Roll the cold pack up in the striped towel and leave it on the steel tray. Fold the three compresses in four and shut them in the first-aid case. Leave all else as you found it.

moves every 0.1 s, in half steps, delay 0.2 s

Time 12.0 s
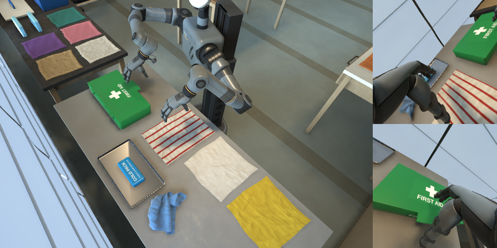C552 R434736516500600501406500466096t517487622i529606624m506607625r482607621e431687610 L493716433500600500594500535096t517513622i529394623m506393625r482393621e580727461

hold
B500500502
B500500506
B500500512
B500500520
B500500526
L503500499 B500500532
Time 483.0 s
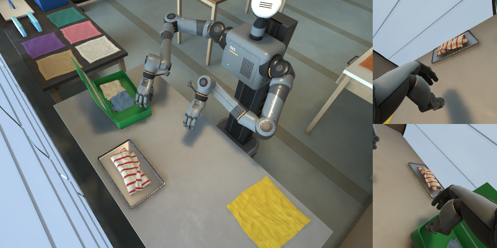C552 R456740469497600493464492407043t517517624i526577625m506577625r485577621e484688583 L510740442496600493543508590044t517483623i526423624m506423624r485423621e592716413

R508500491500494500500 L489498523e474474501
R505500496 L494500515e486484501
R503500499 Le493490500
hold
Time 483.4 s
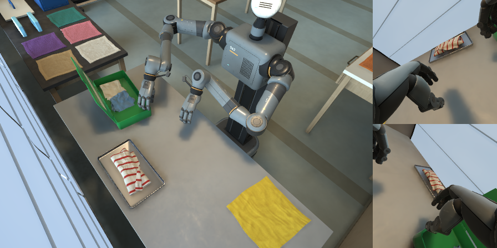C552 R458740467498600493469493405043t517517624i526577625m506577625r485577621e484688582 L507740447497600493541507591044t517483623i526423624m506423624r485423621e586711414

hold
hold
B501500502
B503500508
B505500518
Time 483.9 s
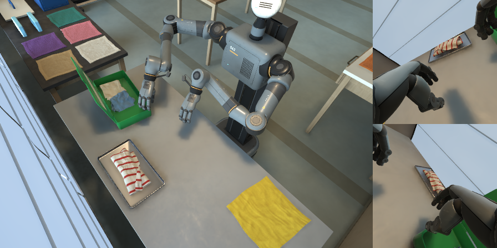C552 R458740467498600493469493405043t517517624i526577625m506577625r485577621e483689582 L507740447497600494541507591044t517483623i526423624m506423624r485423621e586711414

B508500529
R500500496 B511500539
R501500494 L502500497 B514501547
L502500497500498500500 B516501554
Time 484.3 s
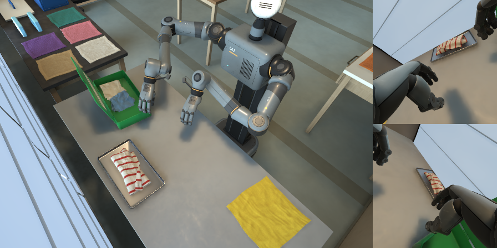C552 R460740454498600493476492403043t517517624i526577625m506577625r485577621e477689570 L511740438497600493534507594044t517483623i526423624m506423624r485423621e592711411

B518501560
R501500498500498500500 B520501565
B521501571
B522502575
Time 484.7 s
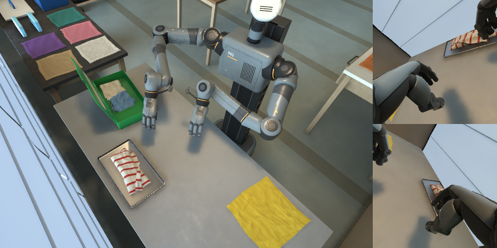C552 R469740428499600493491493401043t517517624i526577625m506577625r485577621e466689541 L521740420498600493519507598044t517483623i526423624m506423624r485423621e608711405

B523502579
L503500499 B525502581
R503500499 B525502581
B524502581
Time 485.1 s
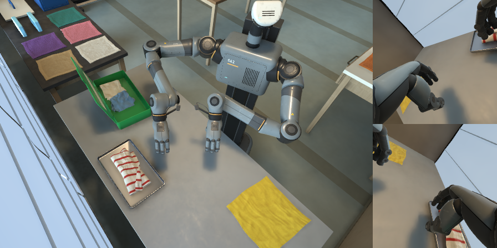C552 R488740392501600493515493401043t517517624i526577625m506577625r485577621e460689501 L541740397500600493496507600044t517483623i526423624m506423624r485423621e629711402

B524502580
B523502577
B522502573
B521502567
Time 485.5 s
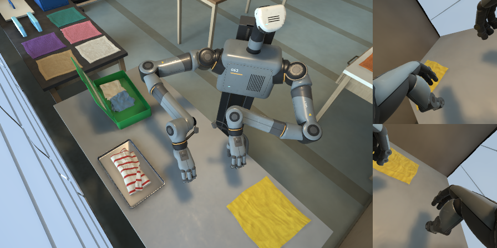C552 R518740360503600493539493408043t517517624i526577625m506577625r485577621e463689459 L567740378502600493471507596044t517483623i526423624m506423624r485423621e652711405

B519502561
R499498502 B517501555
L499498502 B515501549
R498498503 B512501541
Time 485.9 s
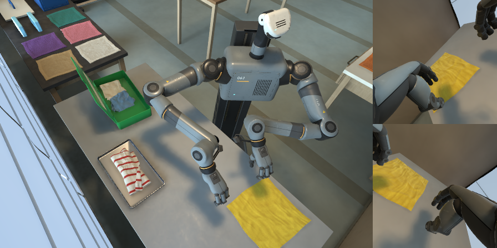C552 R550740338504600494558493419043t517517624i526577625m506577625r485577621e473689428 L595740366503600494451507587044t517483623i526423624m506423624r485423621e668711410

B510501533
B507501524
R497498501 L496498502 B504501515
R495498501500502500500
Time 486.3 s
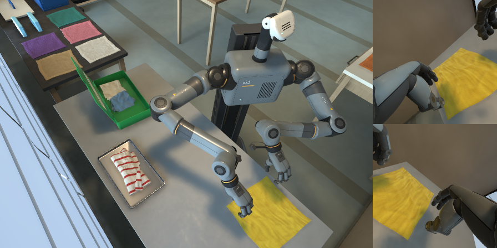C552 R567740331505600495566493425043t517517624i526577625m506577625r485577621e481689412 L608740363504600494442507581044t517483623i526423624m506423624r485423621e677711415

L496498502
R499500502500500500500
R500500500
hold
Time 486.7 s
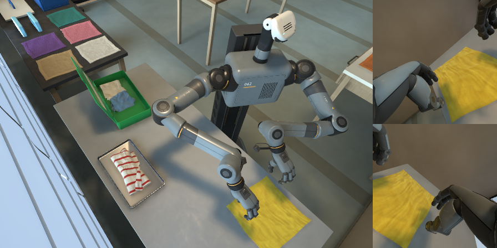C552 R568740331505600495566493426043t517517624i526577625m506577625r485577621e481689411 L609740364504600494442507581044t517483623i526423624m506423624r485423621e677711415

hold
L500500500
hold
hold
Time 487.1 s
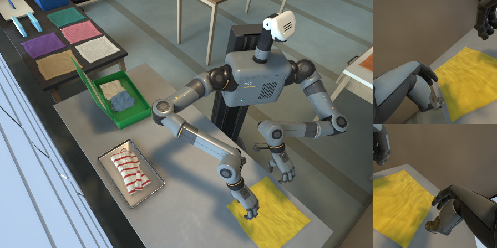C552 R568740331505600495567493426043t517517624i526577625m506577625r485577621e481688411 L609740363504600494442507581044t517483623i526423624m506423624r485423621e677711415

B500500500
R504502498 L505502496e505492499
R509506493 L508504491e510484499
R514512488502502501500 L513510482502500501500e513478498
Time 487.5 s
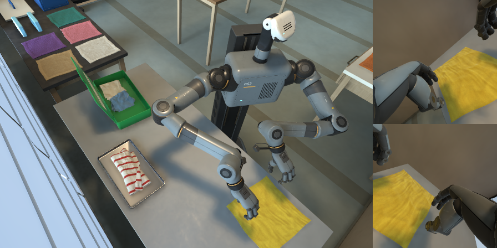C552 R568740330505600495567493426043t517517624i526577625m506577625r485577621e482689410 L610740363504600494442507581044t517483623i526423624m506423624r485423621e678710415

R522516483 L520514474e518480501
R525522477503504502500 L527520470503500502500
R528526477502504504500 L526522467503502502500
R527528478501504503500 L526526467503502502500
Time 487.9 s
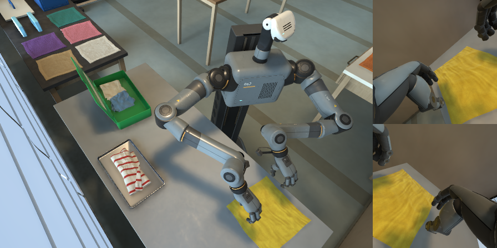C552 R573744326503600497565495424043t517517624i526577625m506577625r485577621e486692406 L614744357503600496442505581044t517483623i526423624m506423624r485423621e681707415

R524528479502504501500 L524528470
R520530482503504502500 L522530474501500503500
R519532483 L520530474502500504500
R517534487501502503500 L518532478503502502500
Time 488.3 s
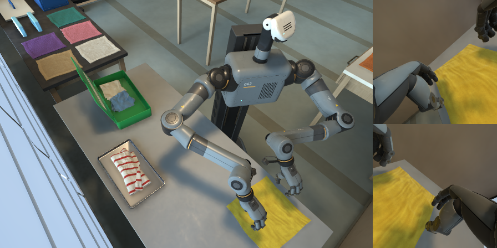C552 R578751322502600499563498422043t517517624i526577625m506577625r485577621e493697401 L619750351502600498442503582044t517483623i526423624m506423624r485423621e683708417

R514534488501504503500 L514534480
R511534490502504501500 L512536484502500501500
R510536492502502501500 L510536487e502504504
R509538493 L509538489501500503500e501508505
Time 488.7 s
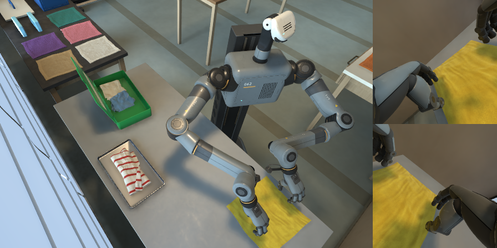C552 R581757320500600500561500421043t517517624i526577625m506577625r485577621e498701398 L622757347501600500443501582044t517483623i526423624m506423624r485423621e684710418

R509538493 L509540489e497522510
R506536494500500500500 L507540492e495526509
R504532498 L503534495500500500500
R503524499 L502526497
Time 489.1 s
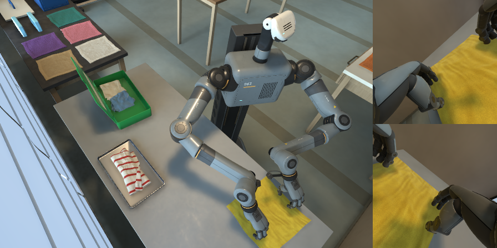C552 R582767318500600501561501421043t517517624i526577625m506577625r485577621e501705397 L624766345500600501443499582044t517483623i526423624m506423624r485423621e683713420

R500514500 L500516500
hold
L500500500
hold
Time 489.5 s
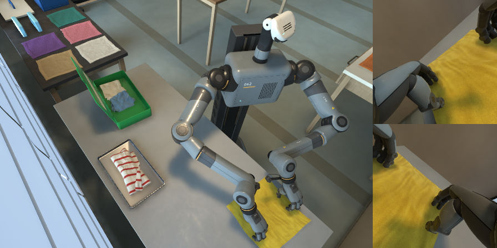C552 R582769318500600500561501421043t517517624i526577625m506577625r485577621e502707398 L624769344500600501443499582044t517483623i526423624m506423624r485423621e683715420

R500500500
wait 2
R500502500 L500502500
R500506500 L500506500
R500510500 L499510502
R500510500 L499510502
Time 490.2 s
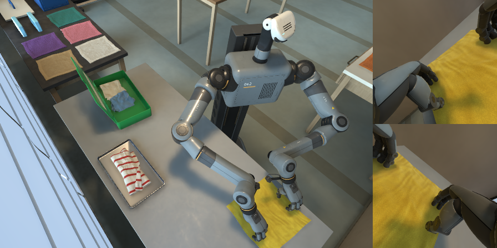C552 R582770318500600500561500421043t517517624i526577625m506577625r485577621e502707398 L624770344500600500443499582044t517483623i526423624m506423624r485423621e682715420

R502510501 L500510500
R502510501 L502512501
R500512500 Lm500500501
R498514499i500501500
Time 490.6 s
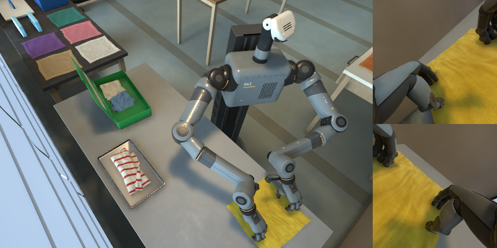C552 R583771318500600500561500421043t516517624i526576625m506577625r485577621e503708398 L624771344500600500443500582044t517483623i526423624m506423624r485423621e682716420

L500512500t500500501i500500501
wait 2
R498512499t501499500
Ri500502500 Lt499501500
hold
L502514501
Rt500505500i500495500m500495500r500495500 Lt500495500i499506500m500505500r500505500
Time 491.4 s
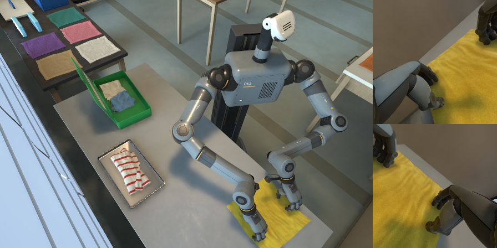C552 R583771318500600500561500421044t517517623i526577625m506577624r485577621e503708398 L624771344500600499443501582043t517483624i526423625m506423625r485423621e682716420

hold
Rm500495500 L502512501t500495500i499507500m500505500r500505500
Rt500505500i500495500m500495500r500495500 Lt500495500i499507500m500505500r500505500
R498514499i500495500m500495500r500495500 Lt500495500i499507500m500505500r500505500
Rt501505500i500495500m500495500r500495500 Lt500495500i499508499m500505500r500505500
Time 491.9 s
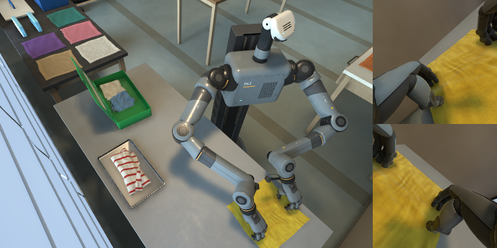C552 R583771318500600500561500421036t516519624i526572625m506571624r485572621e503708398 L624771344500600499443501582033t517479624i526429625m506429625r485429621e682716420

R498512499t501505500i500495500m500495500r500495500 Lt500494500i499508499m500505500r500505500
Rt501506500i500495500m500495500r500495500 Lt500494500i499507500m500505500r500505500
Rt501506500i499495500m500495500r500495500 Lt500494500i500505500m500505500r500505500
Rt501506500i499494500m500495500r500495500 Lt500493499i499505500m500505500r500505500
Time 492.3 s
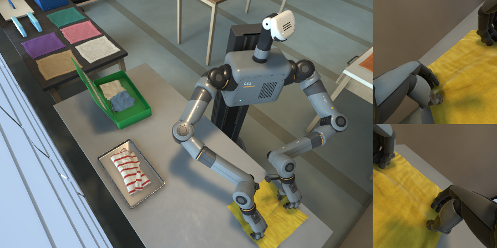C552 R583771318500600500561500421028t516522624i525567625m506564625r486565621e503708398 L624771345499600500443500582022t516475624i525438625m506435625r486435621e682716420

Rt501507500i499494500m500495500r500495500 Lt500493500i499506500m500505500r500505500
Rt500507500i499494500m500495500r500495500 Lt500493500i499506500m500505500r500506500
Rt500507500i499494500m500495500r500495500 Lt500494500i499506500m500505500r500506500
Rt500508499i499494499m500495500r500495500 Lt500493499i499507499m500505500r501506500
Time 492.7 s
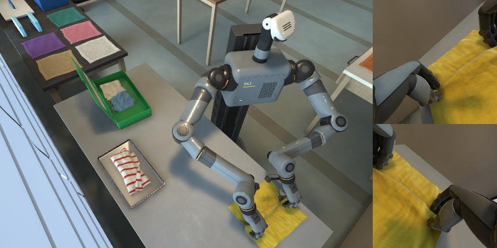C552 R583771318500600500561500421017t516526624i525560625m506558625r486559621e503708398 L624771344500600500443500582009t516468624i524444625m506441625r486441621e682716420

Rt501509499i499493499m500495500r500495500 Lt500493499i499507498m500506499r501506500
Rt501509499i499494500m500495500r500495500 Lt500493500m500506500r501506500
Rm500495500r500495500 Lt501499500m500505500r501506500
Rt500507500i499494499m500495500r500495500 Lm500506499
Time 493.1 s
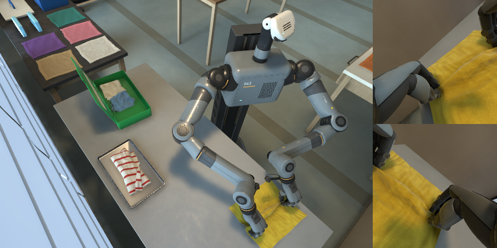C552 R583771318500600500561500421005t516532624i524554625m506552624r487553621e503708398 L624771344499600500443500582000t516464624i524448625m506446625r487449621e682716420

Rt500503499i500497499m500499500 Lt501488496i500505498m500504498
Rt502518494i499489496m500496498 Lt503473490i499513495m500506496
Rt504532486i499482491m500491495r500499500 Lt506461481i498520491m500510494
Rt506541480i498477488m500488494 Lt507458478i498523489m500512493
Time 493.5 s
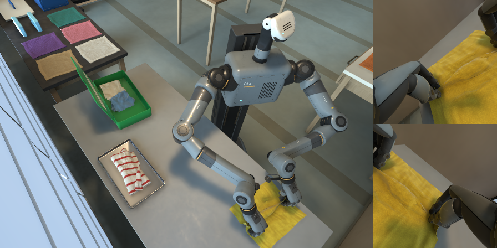C552 R583771318500600500561500421000t516534624i524549625m506549625r487548621e503708398 L624771344500600500443500582000t516464624i524449625m506448625r487453621e682716420

Rm500489494
hold
Rt507537480
Rm500488493 Li498523488
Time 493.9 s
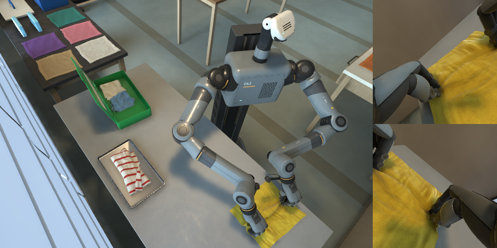C552 R583771318500600500561500421000t515538623i524549625m506549625r487548621e503708398 L624771344499600500443500582000t516463624i524449625m506448625r487453621e682716420

hold
R496514500
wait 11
L503514499
hold
hold
R497512498 L503510499
R498508499 L503506499
R497500501 L503498499
R497490501502502501500 L501488498501502498500
R500480500 L501478498
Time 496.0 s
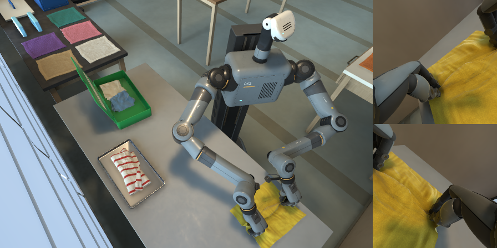C552 R583771318500600500561500421000t515539623i524549625m506549625r487548621e502708398 L624771344499600500443499582000t516463624i524449625m506448625r487453621e682716420

R502472501i498477488 L500472500
R501472503502502501500 L500472500500502500500
R499472502m500487493 L498470499
R500468500 L498468499
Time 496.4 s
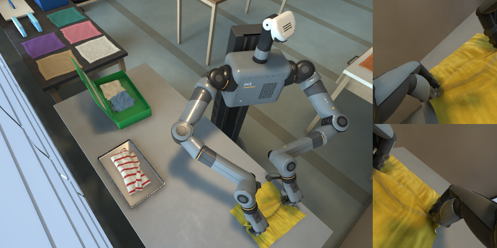C552 R583766319500600501560501420000t515539623i524548624m506549625r487548621e502706397 L624765344500600501444500583000t516462624i524449625m506448625r487453621e683714420

R501466498 L500468500
R502466501 L500466500501502498500e506478494
R501464503 L500464500
R502464501 L500466500500502500500
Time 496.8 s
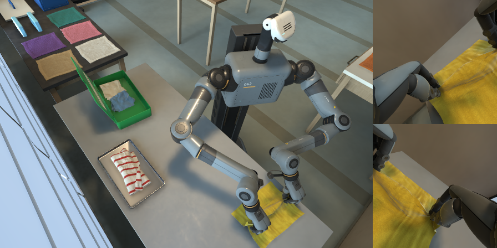C552 R583759318500600501560501420000t515539623i523547624m506549625r487548621e501703397 L623759344500600501445499583000t516462624i524449625m506448625r487453621e683711418

R500468500t507536481 L500470500
R500476500 L500476500
R500486500 L500484500
R500494500 L500492500
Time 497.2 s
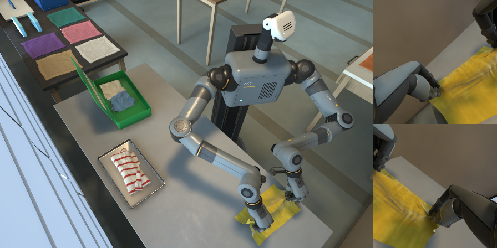C552 R583752318500600501560501420000t514541623i523546624m506549625r487548621e500700396 L623752344500600501446499584000t516462624i524449625m506448625r487453621e684708418

L500498500
hold
Rt503497502i500504501m500501499r500504500
hold
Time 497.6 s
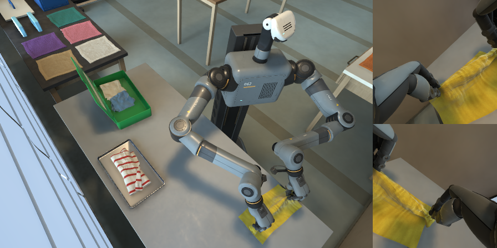C552 R583751318500600501560501420000t514544622i523546623m506549626r487548621e500699396 L623750344500600501446499584000t516462624i524449625m506448625r487453621e684708418

Rt504505499i500499499m500499498
Rt505520492i499489495m500494496r500501500
Rt504519492
Rt503514494i499492496m500495497
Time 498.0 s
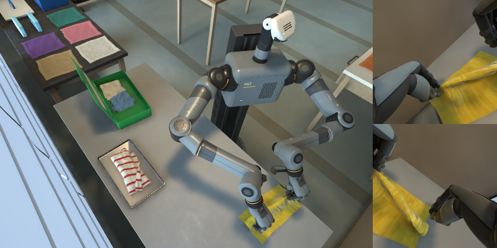C552 R583751318500600501560501420000t515542623i524550624m506551625r487551621e500699396 L623750344500600501446499584000t516462624i524449625m506448625r487453621e684708418

Rt503506497i500496498m500497498
Rt502499499i500499499m500499499
Rt501498499i500501500
R499500502498500499500t501497500i500502501m500501500r500501500
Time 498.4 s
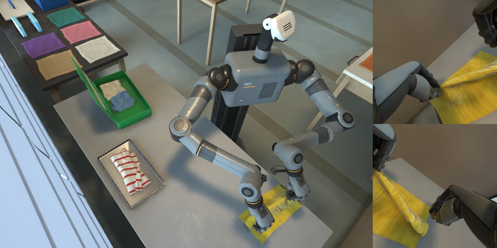C552 R583751318500600501560501420000t515542622i524551624m506552625r487551621e500699396 L623751344500600501446499584000t516462624i524449625m506448625r487453621e684708418

R497498505497500498500t501490501i501510502m500509501r499509501
R494498510493500496500t500480502i502519502m500518501r499514501
R489498515488502493500t500477501i502527501m500520500r498518500
R486496520485502489500i502517499r499512499
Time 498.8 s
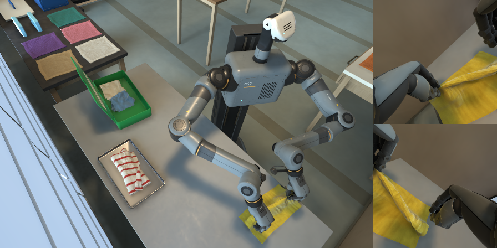C552 R583751319501600499560498420011t516533623i525560626m506560625r486559622e498700398 L623751344500600501446499584000t516462624i524449625m506448625r487453621e684708418

R484498523482500487500t501492500m500510500r499510499
R483500525480500486500m500505500r499507500
R484500523482500487500
R485500521482500487500
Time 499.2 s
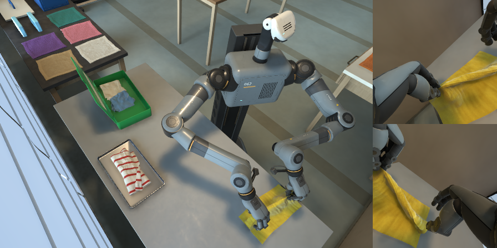C552 R580750324510598485558482421043t516517623i526577625m506576625r485574621e489703406 L623751344500600501446499584000t516462624i524449625m506448625r487453621e684708418

R485502521481500484500t501501500i500499499
R487506522481498484500i500499500
R487508522482498487500
R488512521482500487500
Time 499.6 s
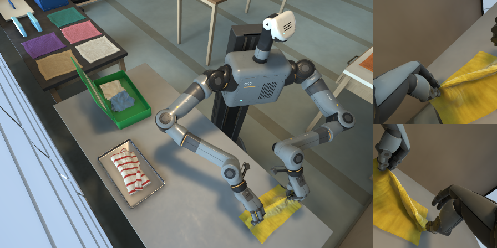C552 R577750328521594472556465425043t517517623i526576624m506576625r485576621e483708415 L623751344500600501446499584000t516462624i524449625m506448625r487453621e684708418

R489516519480500486500
R489518519480500486500
R488520516483500485500
R490518513487500487500
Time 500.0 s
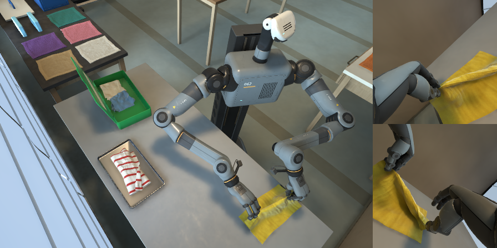C552 R575752332530586459552450431043t517517623i526576625m506576625r485576621e481720427 L623751344500600501446499584000t516462624i524449625m506448625r487453621e684708418

R493514508491500492500
R498508503495500497500
hold
R500502500
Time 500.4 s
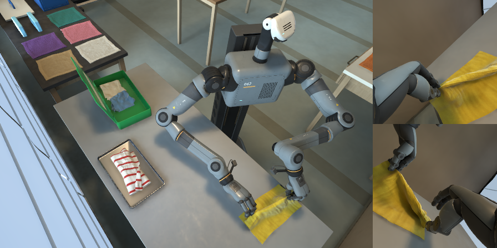C552 R573755334535581453548441435043t517517623i526576625m506576625r485576621e483729436 L623750344500600501446499584000t516462624i524449625m506448625r487453621e684708418

hold
hold
hold
R504502498498502499500
R506504497497502498500
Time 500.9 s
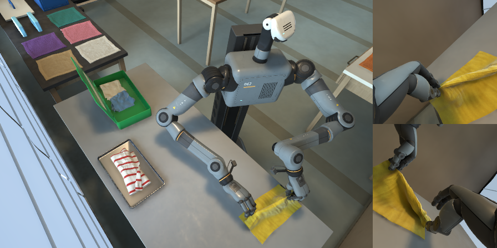C552 R573755334535581453548441435043t517517623i526576625m506576625r485576621e483729436 L623751344500600501446499584000t516462624i524449625m506448625r487453621e684708418

R507506495497502498500
R507506495
R506508494498502499500
R507508495497502498500
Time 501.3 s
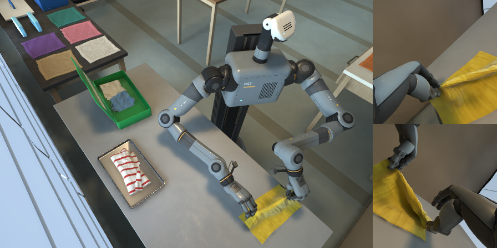C552 R575756333535580451547439436043t517517623i526576625m506576625r485576621e486733437 L623751344500600501446499584000t516462624i524449625m506448625r487453621e684708418

R507508495497504498500
R507506495
R505508496498502499500
R505508496497502498500
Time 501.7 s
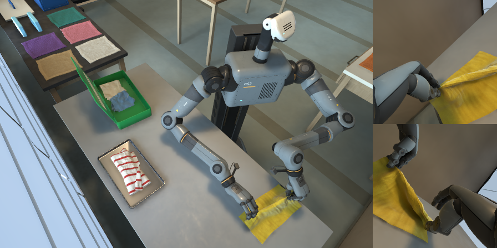C552 R577758331535578448545438436043t517517623i526576625m506576625r485576621e490737438 L623750344500600501446499584000t516462624i524449625m506448625r487453621e684708418

R506508494498502496500
R506506494
R507508495498502499500
R507508495
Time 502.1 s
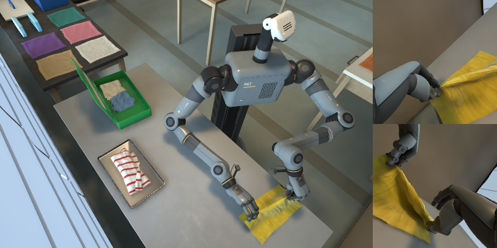C552 R578760330536577447543436436043t517517623i526576625m506576625r485576621e493740439 L623750344500600501446499584000t516462624i524449625m506448625r487453621e684708418

R505508496
R506508494
R506508494
R505508496498502499500
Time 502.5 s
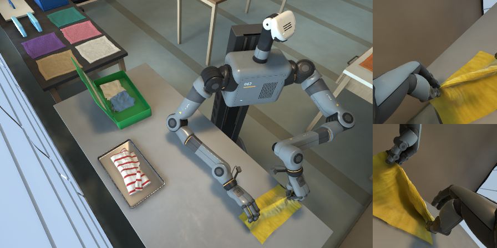C552 R579762329536576446542435436043t517517623i526576625m506576625r485576621e496743439 L623750344500600501446499584000t516462624i524449625m506448625r487453621e684708418

R505508496
R506508497
R506506494
R506510494
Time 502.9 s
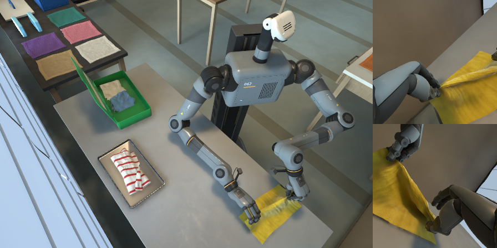C552 R580763328536576445541435436043t517517623i526576625m506576625r485576621e499745439 L623750344500600501446499584000t516462624i524449625m506448625r487453621e684708418

R505510496
R505508496
R503508495498502499500
R503508495
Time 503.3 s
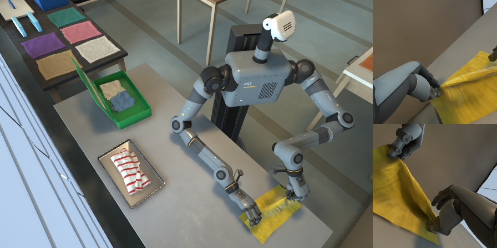C552 R581765327536576445541435436043t517517623i526576625m506576625r485576621e501746439 L623751344500600501446499584000t516462624i524449625m506448625r487453621e684708418

hold
R503502499
hold
hold
